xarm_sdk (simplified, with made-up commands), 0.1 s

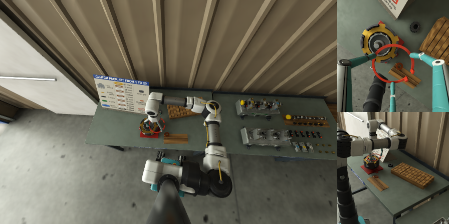R 341 168 179, 0 0 -100, 31 -95 0, 116, tips 0 -63 199, 56 32 199, -58 33 199. Base. Camera 39 8 1115, 42 9 -91, 20 -98 0
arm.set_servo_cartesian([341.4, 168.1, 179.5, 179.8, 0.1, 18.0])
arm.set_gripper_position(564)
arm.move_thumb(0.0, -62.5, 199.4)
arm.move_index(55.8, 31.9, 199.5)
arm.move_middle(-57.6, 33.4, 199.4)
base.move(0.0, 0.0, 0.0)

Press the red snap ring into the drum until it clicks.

arm.set_servo_cartesian([341.4, 220.2, 179.7, 179.8, -0.4, 11.5])
arm.set_gripper_position(492)
arm.move_thumb(0.0, -54.6, 199.6)
arm.move_index(44.8, 25.9, 199.5)
arm.move_middle(-45.8, 26.4, 199.6)
base.move(0.1, 0.2, 0.0)
